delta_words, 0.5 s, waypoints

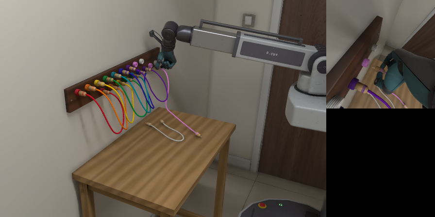R -18 523 1592, -45 89 -12, 44 34 83, 0, tips 18 35 105, 19 59 104, 7 33 70, -8 29 63, -17 31 56. Base. Camera 784, 0 42 91, 100 -1 0

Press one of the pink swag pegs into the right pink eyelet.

R left 11 up 5 away 6 tipaway 1 cw 2 tipleft 1t502515491i503486491m500500500r500500499l501500501 B500500500
